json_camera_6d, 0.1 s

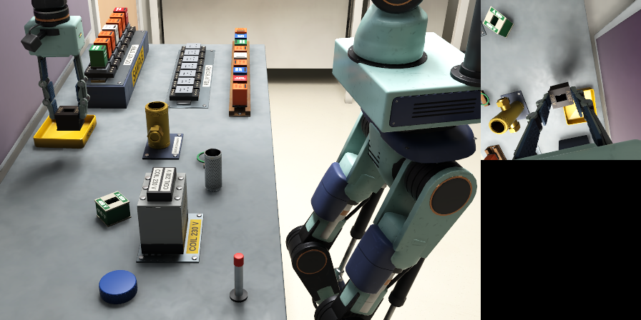R -353 -108 1242, 1 86 51, -100 1 0, 47. Base. Camera 1451, 0 -86 -51
{"arm": {"position": [-0.353, -0.108, 1.242], "rotation": [0.004, 0.511, -0.860, -1.000, 0.009, 0.001], "gripper": 0.047}, "base": [0.000, 0.000, 0.000]}

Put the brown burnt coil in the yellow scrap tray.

{"arm": {"position": [-0.375, -0.127, 1.288], "rotation": [0.003, 0.515, -0.857, -1.000, 0.003, -0.002], "gripper": 0.038}, "base": [0.000, 0.000, 0.000]}
